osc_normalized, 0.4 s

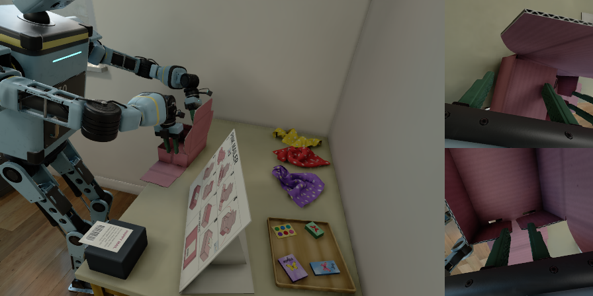R 482 21 76, 13 -3 -99, 95 -28 13, 28. L 562 224 116, 27 -46 -85, -23 -89 40, 77. Base. Camera 706 -896 652, -1 86 -51, 100 5 7

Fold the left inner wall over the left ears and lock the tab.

[0.000, 0.000, 0.000, 0.000, 0.000, 0.000, 0.42, 0.000, -0.069, -0.162, 0.183, -0.069, 0.011, -0.39, 0.000, 0.000, 0.000]
